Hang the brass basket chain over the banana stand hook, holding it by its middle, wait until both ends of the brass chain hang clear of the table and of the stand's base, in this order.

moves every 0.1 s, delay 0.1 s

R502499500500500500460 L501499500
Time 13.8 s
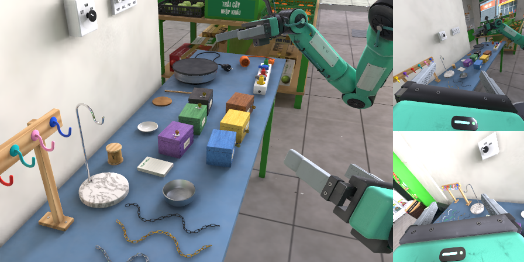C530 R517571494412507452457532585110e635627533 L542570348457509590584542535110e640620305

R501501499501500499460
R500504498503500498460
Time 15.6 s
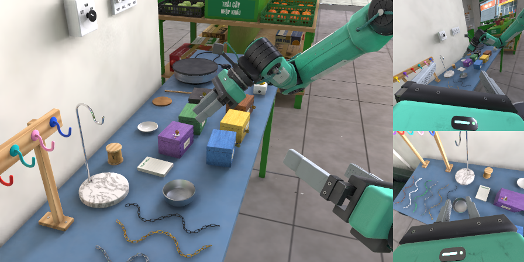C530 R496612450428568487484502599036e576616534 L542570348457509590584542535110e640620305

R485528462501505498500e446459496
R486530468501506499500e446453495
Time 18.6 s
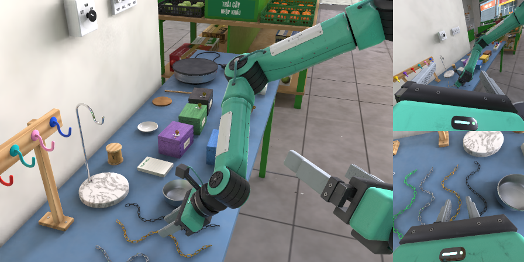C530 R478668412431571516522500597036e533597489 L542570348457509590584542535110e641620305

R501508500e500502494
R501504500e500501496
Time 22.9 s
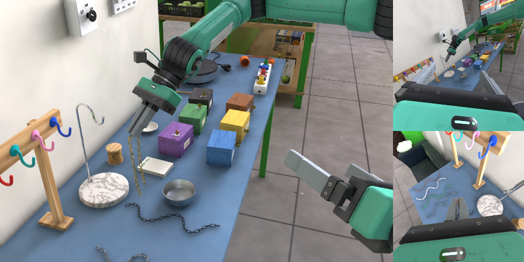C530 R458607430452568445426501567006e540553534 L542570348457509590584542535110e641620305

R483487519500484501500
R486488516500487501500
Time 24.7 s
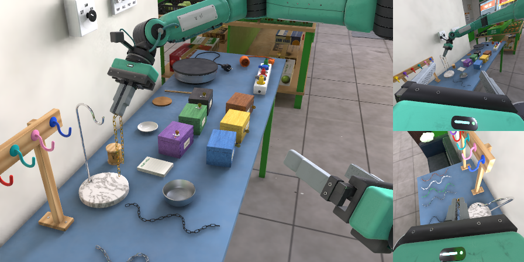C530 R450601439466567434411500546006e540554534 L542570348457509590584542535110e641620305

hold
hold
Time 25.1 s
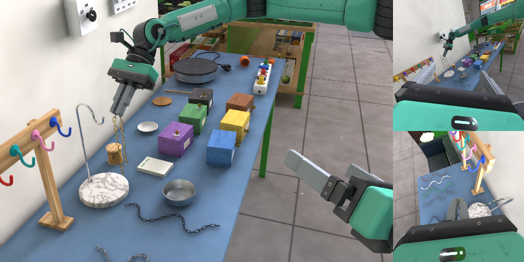C530 R450601439466567434411500546006e540554534 L542570348457509590584542535110e641620305

hold
hold
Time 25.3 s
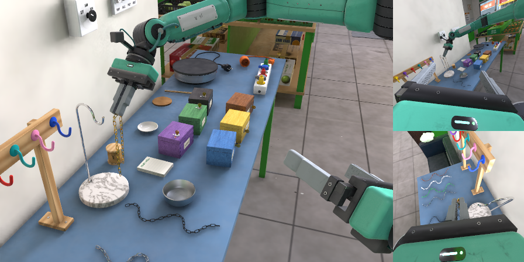C530 R450601439466567434411500546006e540554534 L542570348457509590584542535110e641620305

hold
hold
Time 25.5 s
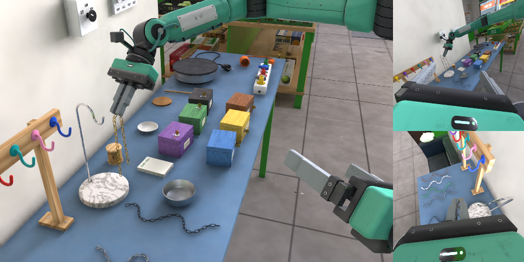C530 R450601439466567434411500546006e540554534 L542570348457509590584542535110e641620305

hold
hold
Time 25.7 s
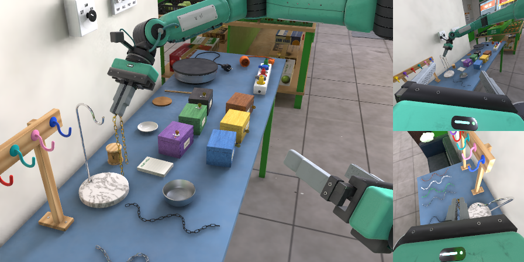C530 R450601439466567434411500546006e540554534 L542570348457509590584542535110e641620305

hold
hold
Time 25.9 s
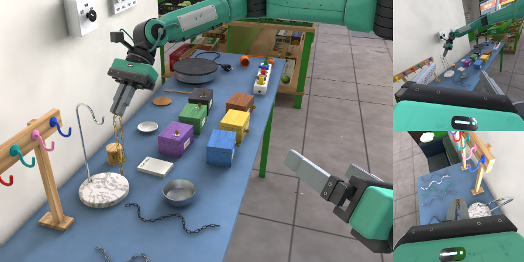C530 R450601439466567434411500546006e540554534 L542570348457509590584542535110e641620305

hold
hold
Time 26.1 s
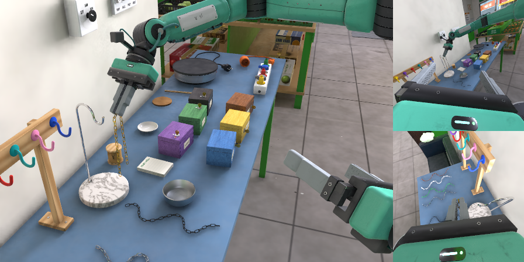C530 R450601439466567434411500546006e540554534 L542570348457509590584542535110e641620305

hold
hold
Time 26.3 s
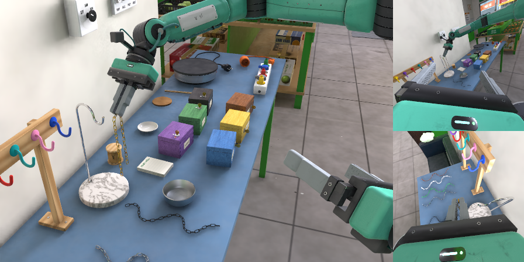C530 R450601439466567434411500546006e540554534 L542570348457509590584542535110e641620305

hold
hold
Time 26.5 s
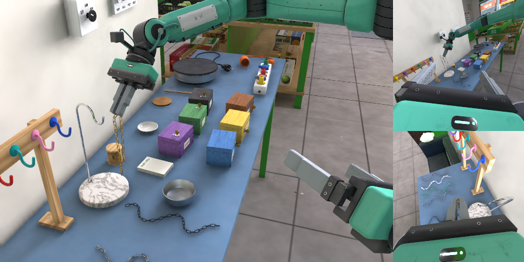C530 R450601439466567434411500546006e540554534 L542570348457509590584542535110e641620305

hold
R497499503
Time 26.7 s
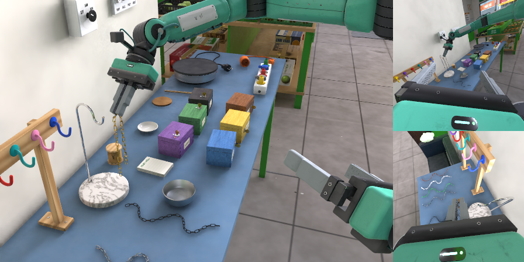C530 R450601439466567434411500546006e540554534 L542570348457509590584542535110e641620305

R493500506
R490501508
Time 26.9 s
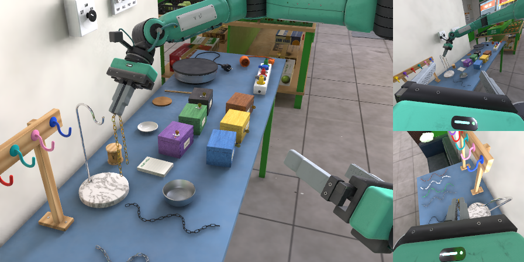C530 R448602440466567434411500546006e540555534 L542570348457509590584542535110e641620305

R489502509
R488501509
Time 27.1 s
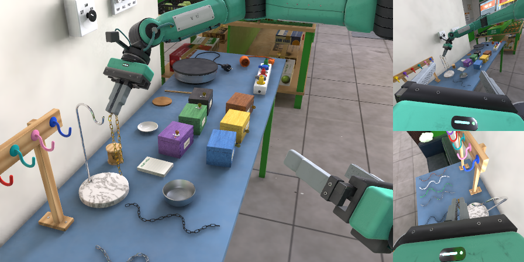C530 R445602443466567434411500546006e539555533 L542570348457509590584542535110e641620305

R488499509
R488498508
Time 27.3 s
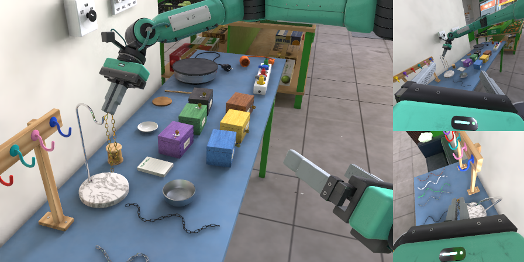C530 R442603444466567434411500546006e538556532 L542570348457509590584542535110e641620305

R488499508
R487500508
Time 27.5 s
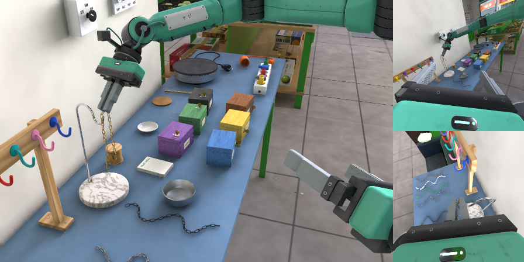C530 R439603446466567434411500546006e537556531 L542570348457509590584542535110e641620305

R489501508
R494504508
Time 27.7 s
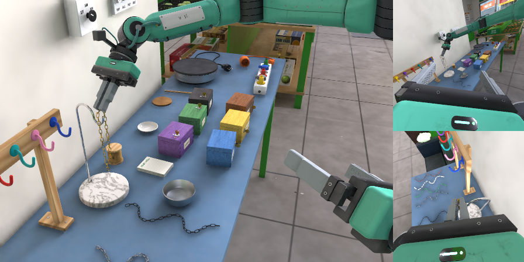C530 R436603448466567434411501546006e537557529 L542570348457509590584542535110e641620305

R500509508
R505511508
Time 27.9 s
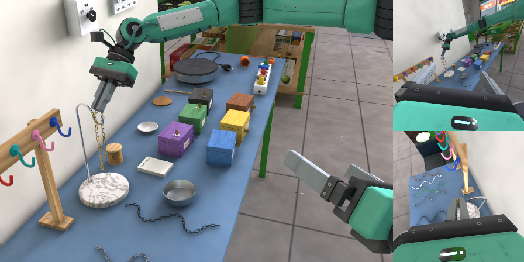C530 R435605449466567434411500546007e537557529 L542570348457509590584542535110e641620305

R506512508
R505512506
